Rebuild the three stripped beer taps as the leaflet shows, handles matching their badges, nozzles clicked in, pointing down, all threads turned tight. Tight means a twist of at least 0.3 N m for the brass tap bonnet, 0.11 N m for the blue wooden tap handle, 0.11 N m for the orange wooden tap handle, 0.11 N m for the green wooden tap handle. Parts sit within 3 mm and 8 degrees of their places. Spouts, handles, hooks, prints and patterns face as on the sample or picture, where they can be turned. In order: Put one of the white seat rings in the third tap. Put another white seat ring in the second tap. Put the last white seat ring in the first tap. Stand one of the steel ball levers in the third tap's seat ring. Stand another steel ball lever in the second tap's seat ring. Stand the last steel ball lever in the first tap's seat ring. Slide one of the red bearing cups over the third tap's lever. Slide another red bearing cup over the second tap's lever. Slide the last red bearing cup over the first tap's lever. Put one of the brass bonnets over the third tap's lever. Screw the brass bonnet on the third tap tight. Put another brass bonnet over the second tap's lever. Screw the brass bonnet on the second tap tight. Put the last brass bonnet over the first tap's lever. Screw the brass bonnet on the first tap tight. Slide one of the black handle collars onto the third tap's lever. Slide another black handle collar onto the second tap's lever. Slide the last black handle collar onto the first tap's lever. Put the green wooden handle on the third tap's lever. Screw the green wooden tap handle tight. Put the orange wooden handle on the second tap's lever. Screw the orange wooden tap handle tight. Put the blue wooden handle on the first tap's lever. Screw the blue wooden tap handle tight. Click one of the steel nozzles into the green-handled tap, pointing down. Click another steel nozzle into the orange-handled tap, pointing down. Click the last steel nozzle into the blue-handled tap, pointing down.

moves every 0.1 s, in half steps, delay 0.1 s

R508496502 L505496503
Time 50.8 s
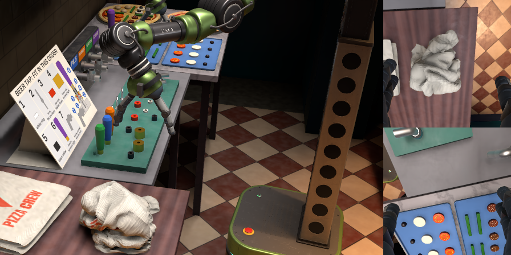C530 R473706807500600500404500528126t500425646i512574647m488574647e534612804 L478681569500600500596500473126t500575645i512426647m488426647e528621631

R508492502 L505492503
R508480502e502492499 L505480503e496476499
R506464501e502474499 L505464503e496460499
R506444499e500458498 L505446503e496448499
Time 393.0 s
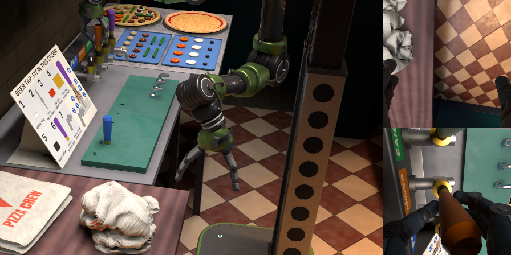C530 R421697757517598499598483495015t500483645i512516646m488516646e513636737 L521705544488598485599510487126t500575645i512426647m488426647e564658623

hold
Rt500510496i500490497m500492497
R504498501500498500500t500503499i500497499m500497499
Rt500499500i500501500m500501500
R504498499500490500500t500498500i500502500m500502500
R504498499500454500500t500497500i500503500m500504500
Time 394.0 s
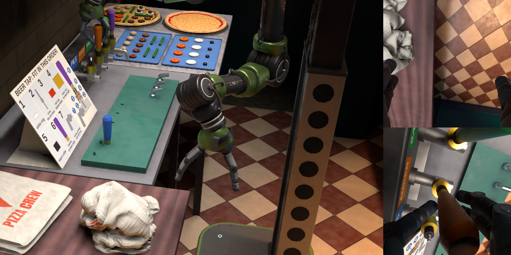C530 R421697757516598509588482543027t500477645i512522647m488521646e511634739 L521705544488598485599510487126t500575645i512426647m488426647e564658623

R503498497498366501500
R504498499498366501500
R506498498500366500500
R506498500500368500500
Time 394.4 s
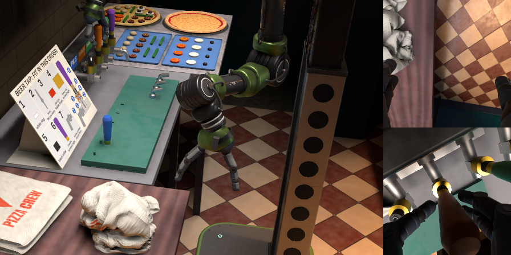C530 R421697756505598517530482594029t500476645i512523647m488523646e506629741 L521705545488598485599510487126t500575645i512426647m488426647e564658623

R506498500500368500500
R506498500499368498500
R506496500499368498500
R506496500499368498500
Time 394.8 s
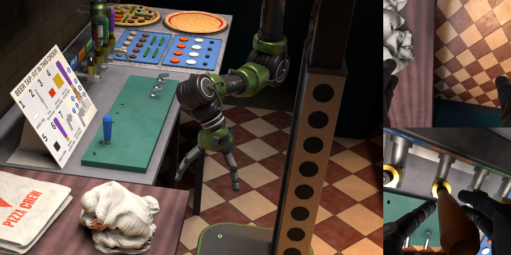C530 R422697757491598516455481587029t500476645i512523647m488523646e500622742 L521705545488598485599510487126t500575645i512426647m488426647e564658623

R507496502499368498500
R505498503499366498500
R505498503499366498500
R505498503500366500500
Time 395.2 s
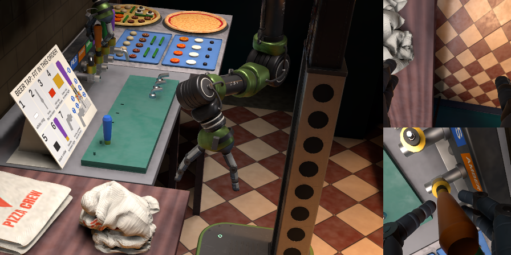C530 R422697757483598505406482529029t500476645i512523647m488523646e496617740 L521705544488598485599510487126t500575645i512426647m488426647e564658623

R505498503500368500500
R503498501500368500500
R501496502500368500500
R501498502502366499500
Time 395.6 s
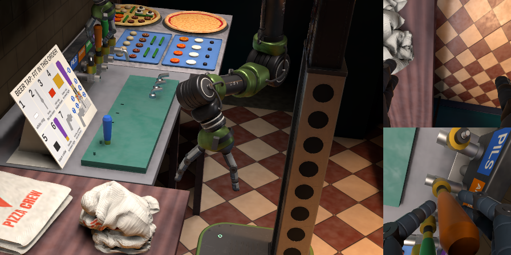C530 R422697757484598491413482454029t500476645i512523647m488523646e499621737 L521705544488598485599510487126t500575645i512426647m488426647e564658623

R501498502502366499500
R501498502502366499500
R501498502500368500500
R500500500500368500500
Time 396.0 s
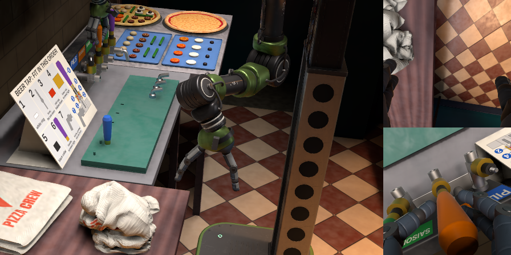C530 R421697757495598483473482405029t500476645i512523647m488523646e504628735 L521705544488598485599510487126t500575645i512426647m488426647e564658623

R500498500500368500500
R499498498501368502500
R500498500501368502500
R499500498501368502500
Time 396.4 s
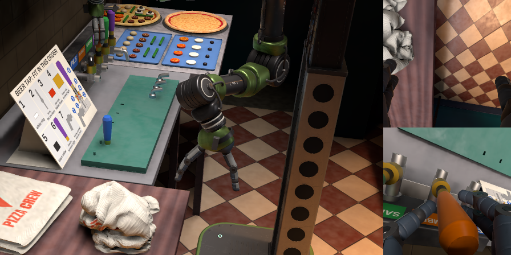C530 R421697757509598484548482414029t500476645i512523647m488523646e510634735 L521705544488598485599510487126t500575645i512426647m488426647e564658623

R500498500501374502500
R500498500501412502500
R501498502501454502500
hold
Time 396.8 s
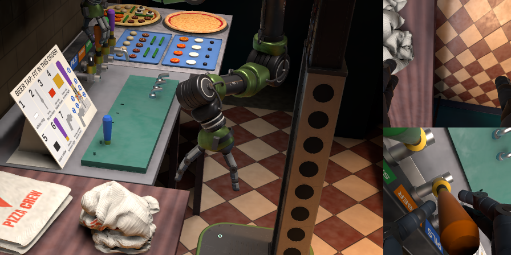C530 R421697757516598493591482462029t500476645i512523647m488523646e512636736 L521705544488598485599510487126t500575645i512426647m488426647e564658623

hold
hold
R504498499t500504500i500495500m500496500
R504498499500502500500i500494500m500495500
Rt500504500
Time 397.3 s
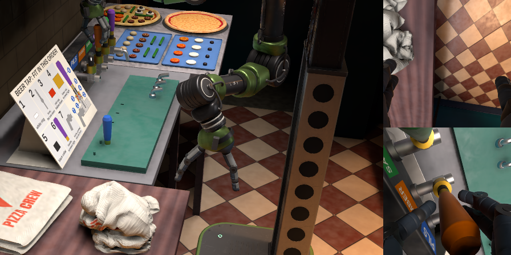C530 R421697757516598494592483464026t500478645i512521647m488521646e513636736 L521705544488598485599510487126t500575645i512426647m488426647e564658623

R503498501500504500500t500504500i500494500m500495500
Rt500504500i500494500m500495500
R503498501500510500500t500499500i500499499m500495500
R504498501500546500500t500502499i500497498m500499499
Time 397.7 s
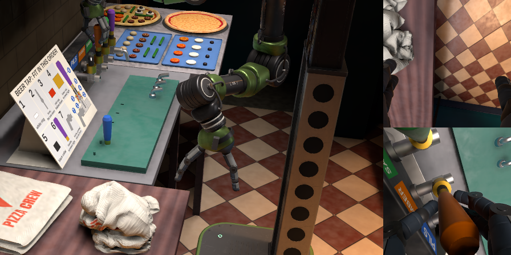C530 R421697757516598494591482462019t500481646i512516648m488517647e512636736 L521705544488598485599510487126t500575645i512426647m488426647e564658623

R504500501500588500500t500509497i500493497m500495498
R505500503500618500500t500515495i500490497m500492497
R505498503500630500500t500514495i500490497
R505498503500632500500t500514494i500488496m500490496
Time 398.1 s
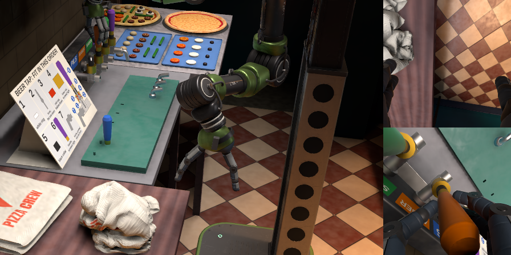C530 R421697757512598486562482423016t500482645i512516647m488516646e510634735 L521705545488598485599510487126t500575645i512426647m488426647e564658623

R505498503502632499500m500489496
R504498501502632499500
R506498500502634499500i500487495
R506498498500634500500
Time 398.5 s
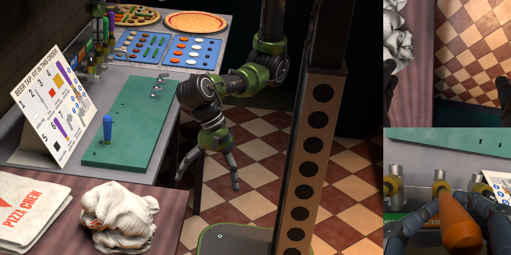C530 R421697757498598482489482402016t500483644i512516647m488516646e505628735 L521705544488598485599510487126t500575645i512426647m488426647e564658623

R506496498500632500500
R506496498500632500500
R506496498500632500500
R506496498500632500500
